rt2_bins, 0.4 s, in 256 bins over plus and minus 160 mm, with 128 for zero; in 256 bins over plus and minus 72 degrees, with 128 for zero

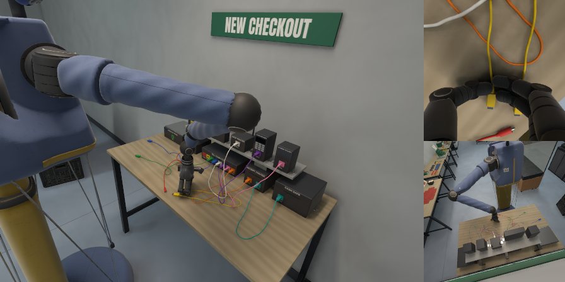R 507 -347 2, 0 0 -100, -87 -49 0, 1, tips 0 -15 158, 15 5 159, -15 13 160. Base. Camera -145 -1050 787, 68 58 -45, 67 -74 6

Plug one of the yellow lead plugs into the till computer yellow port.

0 128 128 140 128 128 128 255 128 129 128 128 128 128 128 128 128 128 128 128
